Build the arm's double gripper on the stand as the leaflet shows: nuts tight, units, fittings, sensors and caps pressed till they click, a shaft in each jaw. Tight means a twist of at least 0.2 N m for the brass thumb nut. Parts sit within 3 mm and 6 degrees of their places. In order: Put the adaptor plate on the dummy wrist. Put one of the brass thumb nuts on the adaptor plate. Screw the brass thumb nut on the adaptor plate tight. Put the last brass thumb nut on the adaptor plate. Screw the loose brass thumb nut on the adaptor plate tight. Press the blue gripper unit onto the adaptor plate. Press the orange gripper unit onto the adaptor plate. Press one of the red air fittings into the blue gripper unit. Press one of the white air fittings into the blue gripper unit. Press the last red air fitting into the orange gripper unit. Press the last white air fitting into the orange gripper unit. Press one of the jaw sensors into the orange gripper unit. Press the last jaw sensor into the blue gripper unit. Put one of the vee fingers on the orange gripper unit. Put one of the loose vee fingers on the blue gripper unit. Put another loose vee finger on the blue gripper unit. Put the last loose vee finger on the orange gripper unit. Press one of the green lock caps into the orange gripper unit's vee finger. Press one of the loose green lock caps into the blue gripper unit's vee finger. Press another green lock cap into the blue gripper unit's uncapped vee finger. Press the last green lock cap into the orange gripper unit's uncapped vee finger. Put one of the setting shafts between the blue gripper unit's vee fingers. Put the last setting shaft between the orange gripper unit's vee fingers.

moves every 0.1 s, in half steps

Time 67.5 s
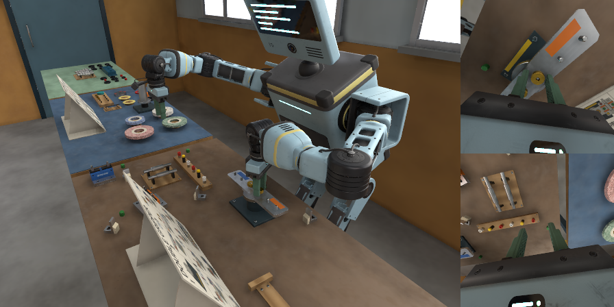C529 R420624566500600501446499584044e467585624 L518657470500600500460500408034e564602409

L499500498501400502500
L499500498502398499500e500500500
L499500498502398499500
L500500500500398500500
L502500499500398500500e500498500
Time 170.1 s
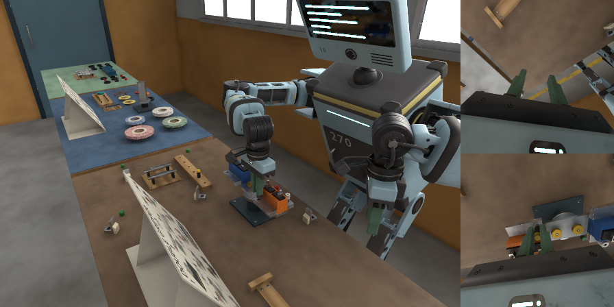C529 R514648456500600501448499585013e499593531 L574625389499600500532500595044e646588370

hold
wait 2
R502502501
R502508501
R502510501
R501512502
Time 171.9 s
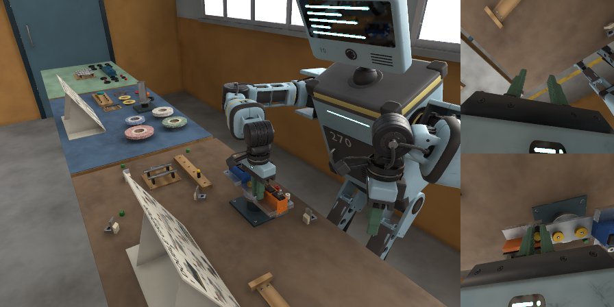C529 R514652457500600501448499585013e499595531 L574625389499600500532500595044e647588370

hold
R500496500502500499520
hold
hold
hold
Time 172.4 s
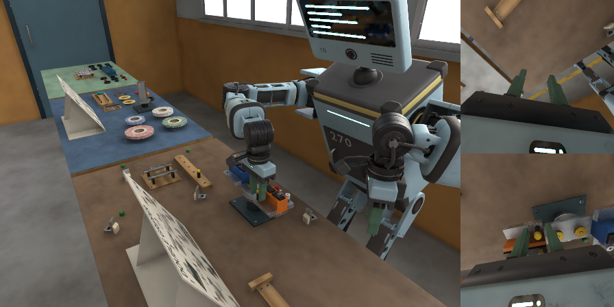C529 R514652457500600501448499585033e499595531 L574624389499600500532500595044e647588370

R500490500
R500470500
R497458503
R494460510
R480472526
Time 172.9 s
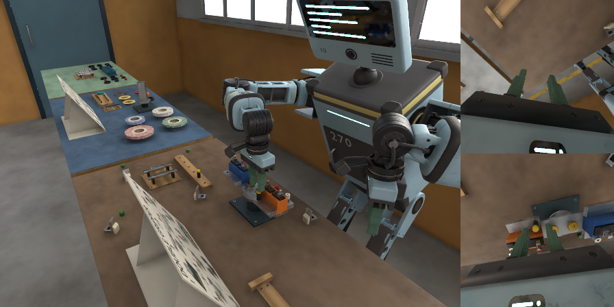C529 R513643458500600501448499585033e499591532 L574625389499600500532500595044e647588370

R458484551
R442494569
R436500579e484496587
R433504582
R433504580
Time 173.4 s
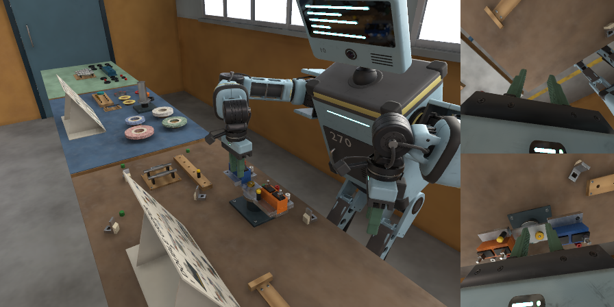C529 R497642478500600501448499585033e495590552 L574625389499600500532500595044e647588370

R433508580
R433510582
R433512582
R433516582
R435518580
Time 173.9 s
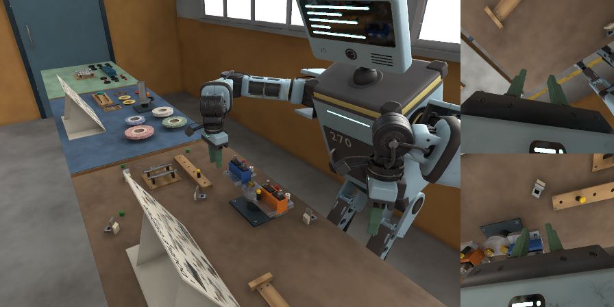C529 R478646500500600501448499585033e495594572 L574624389499600500532500595044e647588370

R435520580
R434526578e515508556
R436534577
R443540567
R457550555
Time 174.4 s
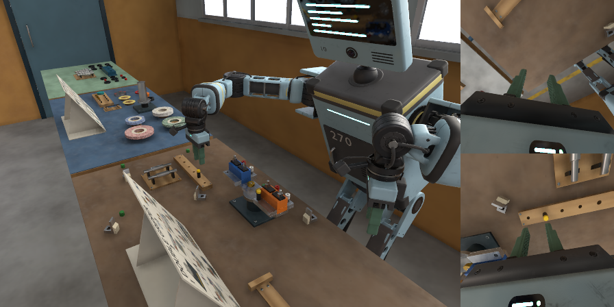C529 R461655520500600501448499585033e498598586 L574625389499600500532500595044e647587371

R470546535
R488540516
R497526503
hold
hold
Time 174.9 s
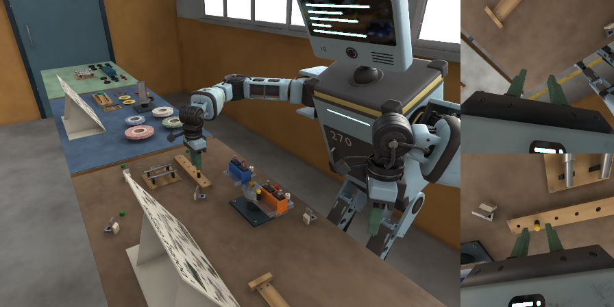C529 R458662524500600502448499585033e499602588 L574625389499600500532500595044e647587371

hold
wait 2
R502512499
R504526501498502501500
R504538501
R501538502
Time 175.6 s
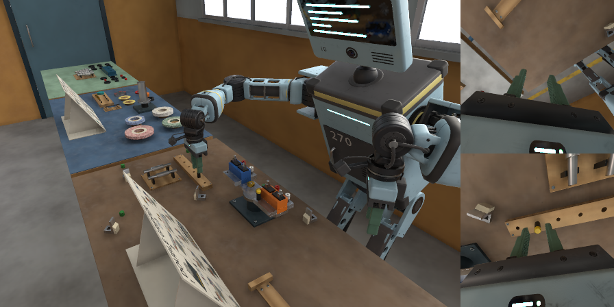C529 R459667524500600501449499586033e499603588 L574625389499600500532500595044e647587371

R500530500
R500520500
R500510500
hold
hold
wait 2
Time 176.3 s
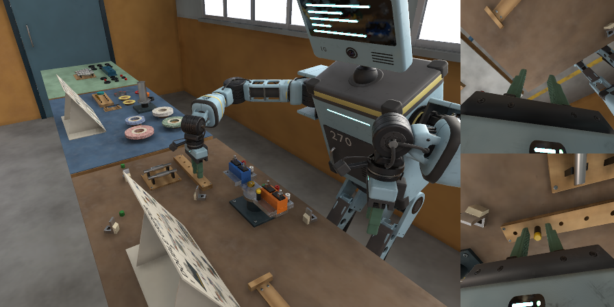C529 R459672524500600501449499586033e499605588 L574625389499600500532500595044e647587371

R500500500500500500467
hold
hold
hold
hold
hold
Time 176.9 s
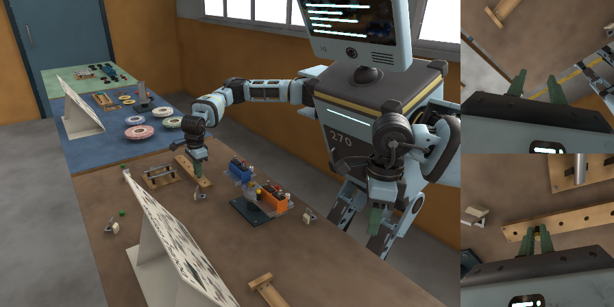C529 R459672524500600501449499586013e499605588 L574625389499600500532500595044e647587371

R500488500
R500470500
R507454494
R520446482e497474497
R537444469
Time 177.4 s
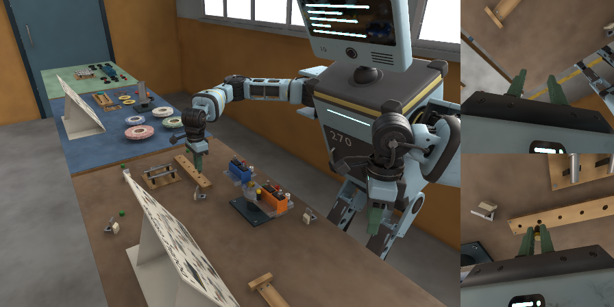C529 R461663522500600501449499586013e499602588 L574625389499600500532500595044e647587371

R552446455
R562450446
R565456443
R567462441
R565468443
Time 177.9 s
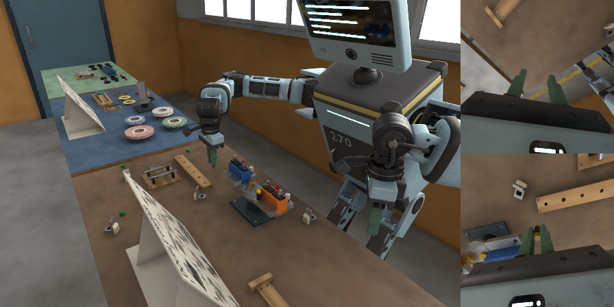C529 R478650508500600501449499586013e497597582 L574624389499600500532500595044e647588370

R555474452e492480463
R542482464
R527496476
R512512491
R502516499
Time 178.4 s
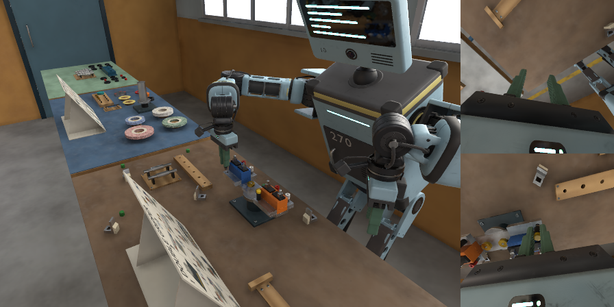C529 R488647499500600501448499586013e495594575 L574625389499600500532500595044e647588370

R498510501
hold
R500500500
hold
hold
R504502501
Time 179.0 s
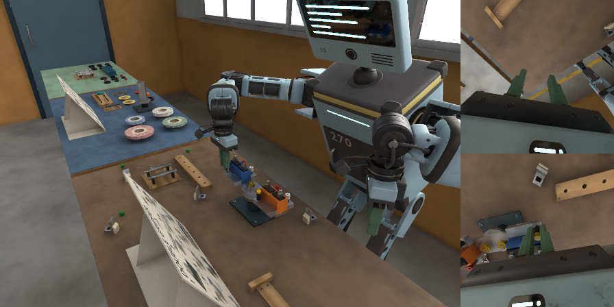C529 R488649499500600501449499586013e495595575 L574625389499600500532500595044e647588370

R507506502
R505510503
R502512499
R500514500
R500516500
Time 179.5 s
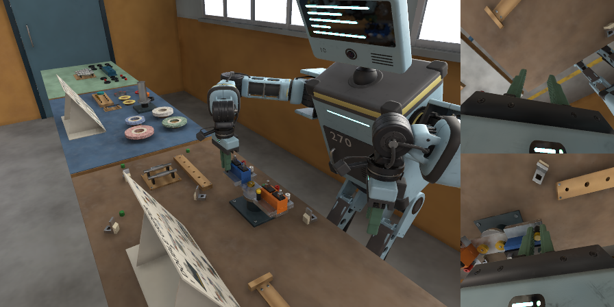C529 R489651500500600501449499586013e495596576 L574625389499600500532500595044e647588370

R500514500
R500512500
R500510500
hold
hold
R500504500
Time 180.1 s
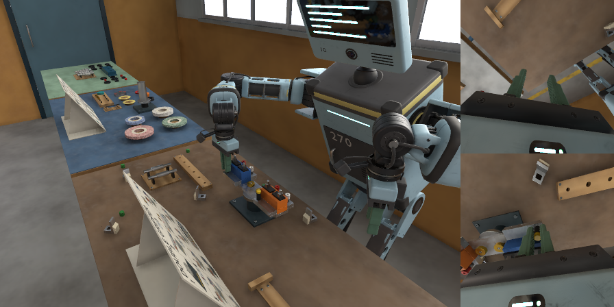C529 R489652500500600500449500586013e495597576 L574625389499600500532500595044e647588370

R500498500
R500496500
hold
hold
R500496500502498499520
hold
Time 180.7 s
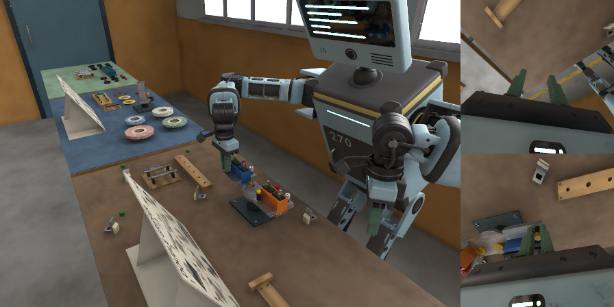C529 R489652500500600501448499585013e495597576 L574624389499600500532500595044e647588370

R500496500500500500500
hold
hold
hold
hold
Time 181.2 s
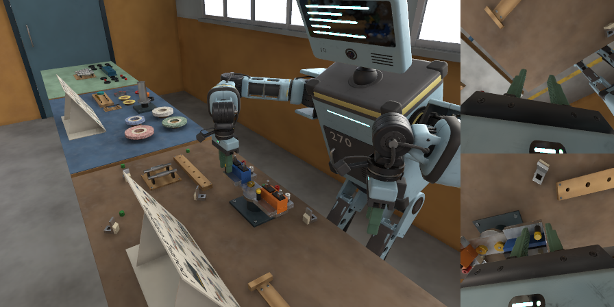C529 R489652500500600501448499585033e495597576 L574624389499600500532500595044e647588370

hold
R500490500 L497504511500496500500
R500466500 L494510531500492500500
R500446500500494500500 L488516555500484500500
R501438502500484500500 L482522577501478502500
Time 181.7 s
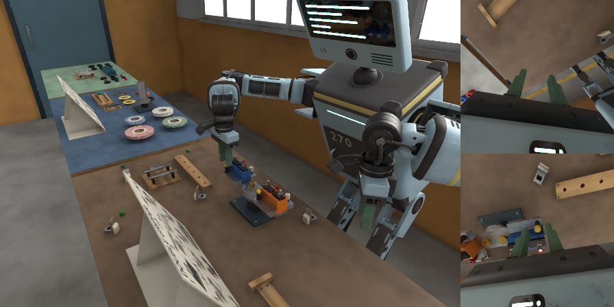C529 R489643500500600501445499584033e496594575 L572627398500600500523500597044e643587370

R499434502500474500500 L479528591501474502500
R497432503500468500500e503466497 L479532593502472499500e440486508
R493430504500464500500 L479534593502472499500
R490430509502464499500 L480534594502472501500
R485434514502464499500 L480536594502472501500
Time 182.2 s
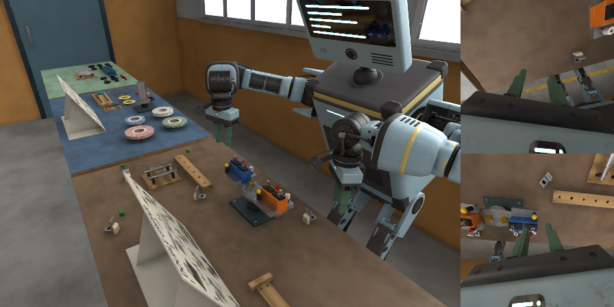C529 R487624501500600501422499562033e497586575 L566636423500600500497500600044e626585373

R480438518500464500500 L479536591501472502500
R472448526500464500500e508476512 L479540591501472502500e419496528
R462460537500464500500e512472522 L481542590502472501500e419498536
R456478543500464500500e511486526 L482546588502472499500e420508540
R452498544500464500500e505506528 L481552584502472499500e419514545
